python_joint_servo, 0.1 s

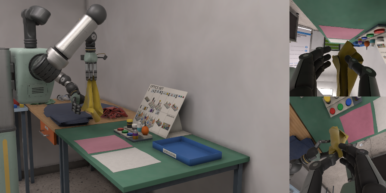R joints 138 12 -101 111 -71 43 -57, 390 16 350, 0 0 -100, -35 -94 0, 0, tips 0 -2 140, 23 11 147, 0 14 149, -23 11 146. L joints 89 75 -120 131 -15 23 -37, 363 88 151, -1 -91 -42, 100 -1 1, 36, tips 0 28 145, 23 -26 147, 0 -26 147, -23 -26 146. Torso joints 717. Base. Camera -323 -1808 566, 50 85 -17, 86 -51 0
right.servo_j([2.407, 0.201, -1.754, 1.938, -1.234, 0.750, -0.996])
right.gripper.move(0.000)
right.move_thumb(0.000, -0.002, 0.140)
right.move_index(0.023, 0.011, 0.147)
right.move_middle(0.000, 0.014, 0.149)
right.move_ring(-0.023, 0.011, 0.146)
left.servo_j([1.560, 1.302, -2.097, 2.286, -0.270, 0.394, -0.652])
left.gripper.move(0.036)
left.move_thumb(0.000, 0.028, 0.145)
left.move_index(0.023, -0.026, 0.147)
left.move_middle(0.000, -0.026, 0.147)
left.move_ring(-0.023, -0.026, 0.146)
torso.move(0.717)
base.move(0.000, 0.000, 0.000)

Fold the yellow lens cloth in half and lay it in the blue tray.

right.move_thumb(0.000, 0.002, 0.139)
right.move_middle(0.000, 0.002, 0.145)
right.move_ring(-0.023, 0.010, 0.147)
left.servo_j([1.561, 1.300, -2.095, 2.288, -0.271, 0.392, -0.648])
left.gripper.move(0.037)
left.move_thumb(0.000, 0.029, 0.144)
left.move_middle(0.000, -0.026, 0.146)
left.move_ring(-0.023, -0.025, 0.146)
